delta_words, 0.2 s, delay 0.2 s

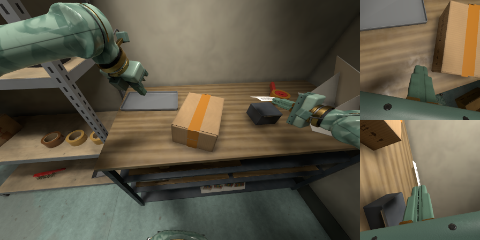R 394 292 401, -33 25 91, -3 -97 26, 0. L -131 224 364, 21 87 44, 93 -4 -38, 0. Base. Head 3 45. Camera 498, 0 71 71, 100 0 0

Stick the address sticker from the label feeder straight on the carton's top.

R left 102 up 11 away 9 tipnear 4 cw 7 tipleft 2 L right 61 down 9 away 42 tipaway 4 cw 17 tipright 3 B500500500
